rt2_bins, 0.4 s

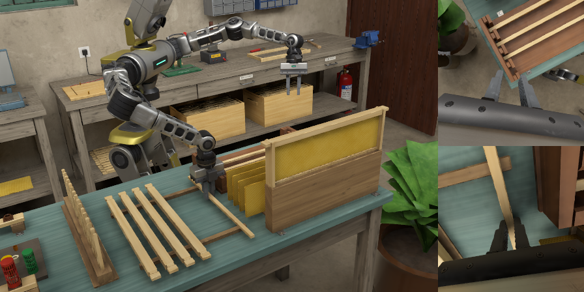R 423 -311 24, 0 0 -100, 64 77 0, 13. L 602 222 240, 6 -29 -96, -98 -17 0, 30. Base. Camera 965 -1463 801, -36 83 -42, 93 37 -6

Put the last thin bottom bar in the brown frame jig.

0 127 126 143 128 128 128 255 128 128 128 128 128 128 185 128 128 128
